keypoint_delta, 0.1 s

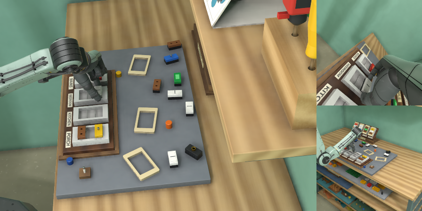R -232 999 1165, 28 96 3, -8 0 100, 28, tips 19 24 148, 20 88 150, 8 54 76, -14 51 67. Camera 1071, -3 68 73, 100 5 0

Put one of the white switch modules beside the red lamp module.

R500500500500500495500500504t500498500i500500500m500499507r500498506
